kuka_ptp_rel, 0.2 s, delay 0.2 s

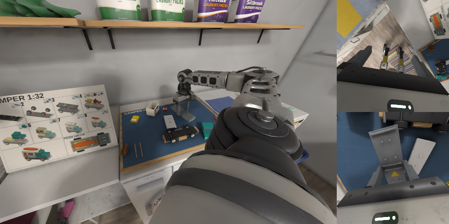R joints 94 99 -102 91 -91 82 14, 305 -579 80, 0 0 -100, 38 93 0, 55. L joints 133 21 -113 79 -51 94 -129, 457 102 344, 0 0 -100, 0 -100 0, 110. Torso joints 430. Base. Head -58 36. Camera 87 -74 469, 43 -69 -59, -85 -53 0

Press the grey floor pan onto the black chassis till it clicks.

R: PTP_REL {A1 -1.46, A2 1.65, A3 1.77, A4 6.05, A5 -0.16, A6 0.65, A7 -13.00}
R: GRIP(46.1)
L: PTP_REL {A1 0.03, A2 0.01, A3 0.01, A4 0.05, A5 0.01, A6 0.00, A7 0.04}
